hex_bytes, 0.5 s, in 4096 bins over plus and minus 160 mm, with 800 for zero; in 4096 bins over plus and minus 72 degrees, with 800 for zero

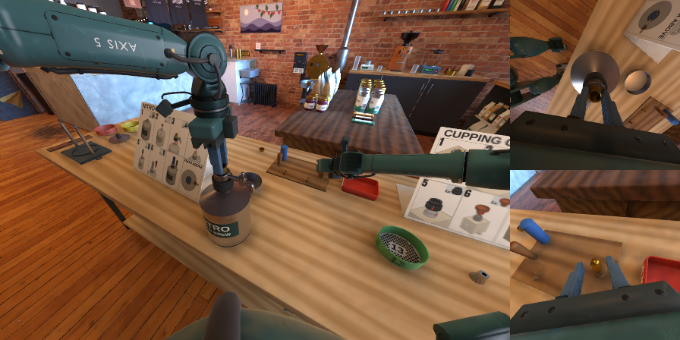R 282 409 557, 3 63 77, 100 -1 -3, 40. L -80 229 322, 1 100 0, 17 0 98, 25. Base. Head -8 37. Camera 472, 0 60 80, 100 0 0

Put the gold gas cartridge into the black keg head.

7DE80283C7FC8007FBEDE8077F7805801802E41DB0800800800800800
